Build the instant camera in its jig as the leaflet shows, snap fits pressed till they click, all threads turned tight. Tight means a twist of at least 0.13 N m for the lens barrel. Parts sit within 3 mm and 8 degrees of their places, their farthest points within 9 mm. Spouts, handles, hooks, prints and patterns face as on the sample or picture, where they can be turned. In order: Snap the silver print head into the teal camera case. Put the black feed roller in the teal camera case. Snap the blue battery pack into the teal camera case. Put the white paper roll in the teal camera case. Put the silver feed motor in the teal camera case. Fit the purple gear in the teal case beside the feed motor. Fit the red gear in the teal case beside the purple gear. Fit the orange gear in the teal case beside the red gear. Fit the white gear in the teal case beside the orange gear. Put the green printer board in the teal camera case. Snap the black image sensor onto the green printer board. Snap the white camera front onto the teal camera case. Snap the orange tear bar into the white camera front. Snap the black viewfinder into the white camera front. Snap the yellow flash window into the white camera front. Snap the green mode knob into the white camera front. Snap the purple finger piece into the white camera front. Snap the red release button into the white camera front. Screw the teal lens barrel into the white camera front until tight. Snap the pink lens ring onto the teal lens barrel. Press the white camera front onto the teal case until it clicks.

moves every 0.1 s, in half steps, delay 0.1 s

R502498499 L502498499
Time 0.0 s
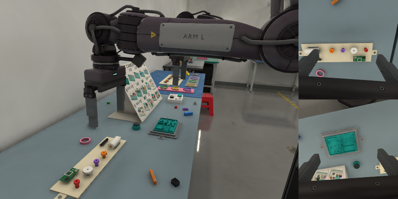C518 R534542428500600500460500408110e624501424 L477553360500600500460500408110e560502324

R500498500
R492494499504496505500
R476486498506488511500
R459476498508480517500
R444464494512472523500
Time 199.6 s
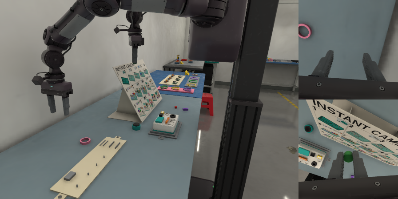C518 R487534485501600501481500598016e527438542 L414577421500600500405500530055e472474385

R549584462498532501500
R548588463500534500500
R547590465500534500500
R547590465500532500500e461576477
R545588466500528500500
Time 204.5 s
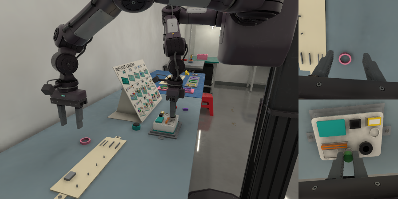C518 R531584439500600500530500596016e531474501 L437577394500600500405500530055e495474358

R504512502
R504508500
R506508499
R507508500
R504506500
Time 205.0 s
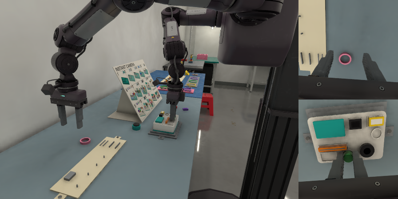C518 R532587439500600501530499595016e531476500 L437577394500600500405500530055e495474358

R503504501
hold
hold
R501508502
R501514502
R501520502
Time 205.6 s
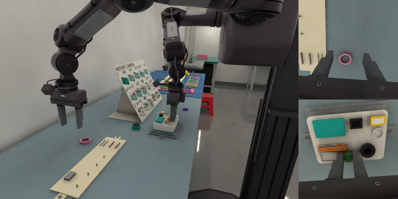C518 R532588439500600500530500596016e531477500 L437577394500600500405500530055e495474358

R502526503
hold
hold
hold
hold
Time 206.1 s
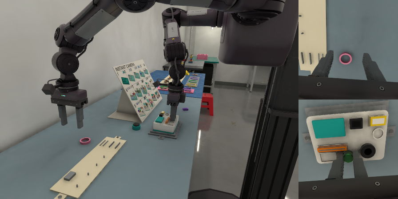C518 R532588439499600500529500596016e531477500 L437577394500600500405500530055e495475358

hold
R501516502
R501506502
R501500502
R502494503
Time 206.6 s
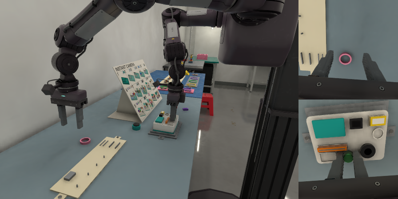C518 R532588439500600500529500596017e531477500 L437577394500600500405500530055e495475358

hold
hold
R503496501
hold
hold
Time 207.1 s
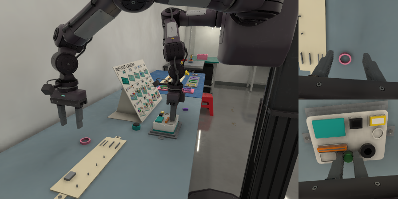C518 R532588439500600500530500596017e531477500 L437577394500600500405500530055e495474358

hold
R501500502
R501502502501500502510
R501502502501500502506
hold
hold
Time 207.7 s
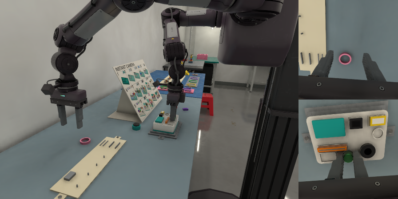C518 R532588439500600501530500596023e531477500 L437577394500600500405500530055e495474358

hold
R504500502
R503498501
R503486501
R504472502
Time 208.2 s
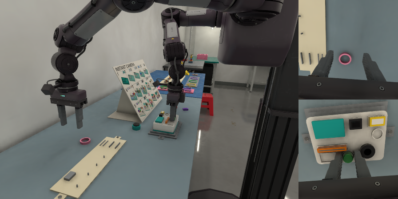C518 R532588439500600501530499596023e531477500 L437577394500600500405500530055e495474358

R507460512500504500500
R512456525500510500523
R522468545500518500500e521474552
R528484564500528500500e530484563
R532496574500534500500e538494568
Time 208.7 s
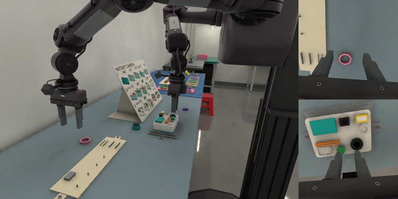C518 R534579445500600501537500593023e534471507 L437577394500600501405500530055e495474358

R535502575500538500500e543500570
R534502573500538500500e548496569
R531504572500538500500e555500570
R531506572500538500500e566510573
R534504573500536500500e583526579
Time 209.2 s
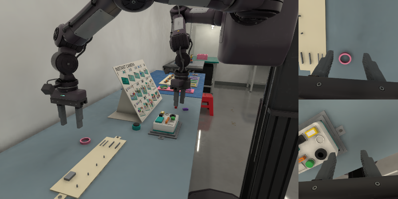C518 R543579467500600500570500572046e551471531 L437577394500600500405500530055e495474358

R534504573500536500500e599536579
R532504574500538500500e607528567
R532504574500538500500e614524556
R532504574500538500500e616516543
R531508572500536500500e613512531
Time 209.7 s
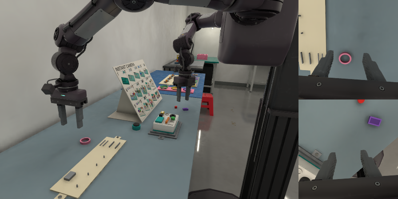C518 R551580485500600500589500546046e575477547 L437577394500600500405500530055e495474358

R528512567500534500500e605516517
R524526558502524499500
R519536540502514499500
R509532520
R502522508
